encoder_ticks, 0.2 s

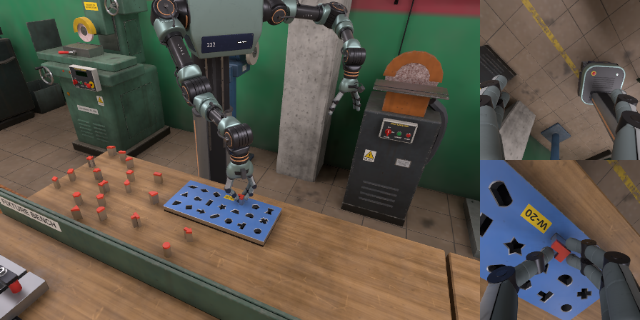R joints 36 -8 50 -4 -87 -79, 596 -148 59, -1 4 -100, 10 99 4, 14, tips 0 -16 145, 12 15 147, -12 15 147. L joints -24 85 113 -104 70 -66, 369 465 190, 0 0 -100, 0 -100 0, 126, tips 0 75 145, 12 -74 147, -12 -74 147. Torso joints 909. Base. Camera 1360 -495 730, -77 35 -53, 41 91 0
2462,1954,2620,2001,1059,1146,14,0,-16,145,12,15,147,-12,15,147,1774,3019,3329,866,2840,1298,126,0,75,145,12,-74,147,-12,-74,147,909,0,0,2048

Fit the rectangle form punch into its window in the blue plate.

2434,1955,2720,1999,985,1120,21,0,-20,145,12,19,147,-12,18,147,1770,3024,3329,869,2835,1299,126,0,75,145,12,-74,147,-12,-74,147,909,0,0,2048
